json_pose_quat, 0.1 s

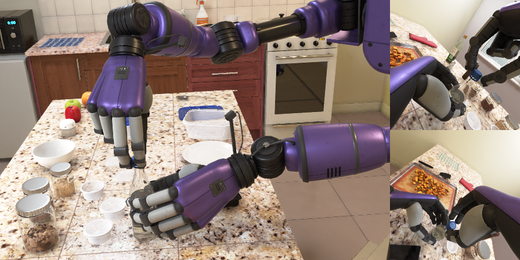R 1024 -391 247, -1 0 -100, 78 62 -1, 34, tips 27 52 217, 41 111 218, 11 113 219, -17 74 100, -38 72 90. L 1023 -383 126, 33 -87 -38, -93 -35 1, 58, tips 26 -40 218, 37 -124 219, 8 -124 219, -21 -119 212, -48 -123 191. Camera 1606 408 740, -64 -65 -41, -70 71 -4
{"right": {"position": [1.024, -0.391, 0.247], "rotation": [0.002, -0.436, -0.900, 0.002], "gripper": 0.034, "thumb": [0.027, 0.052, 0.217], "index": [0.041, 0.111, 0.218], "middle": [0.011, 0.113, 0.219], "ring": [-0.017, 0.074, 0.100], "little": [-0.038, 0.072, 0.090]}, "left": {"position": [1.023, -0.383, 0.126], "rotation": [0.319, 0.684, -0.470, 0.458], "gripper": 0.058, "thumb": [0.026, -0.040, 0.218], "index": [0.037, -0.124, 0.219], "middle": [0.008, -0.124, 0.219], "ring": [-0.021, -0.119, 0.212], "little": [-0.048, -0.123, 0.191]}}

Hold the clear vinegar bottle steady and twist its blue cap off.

{"right": {"position": [1.025, -0.390, 0.246], "rotation": [0.003, -0.513, -0.859, 0.003], "gripper": 0.044, "thumb": [0.027, 0.046, 0.217], "index": [0.041, 0.115, 0.219], "middle": [0.011, 0.117, 0.219], "ring": [-0.017, 0.069, 0.107], "little": [-0.037, 0.069, 0.100]}, "left": {"position": [1.024, -0.383, 0.122], "rotation": [0.318, 0.685, -0.470, 0.457], "gripper": 0.043, "thumb": [0.022, -0.070, 0.210], "index": [0.036, -0.107, 0.215], "middle": [0.007, -0.116, 0.217], "ring": [-0.021, -0.115, 0.212]}}
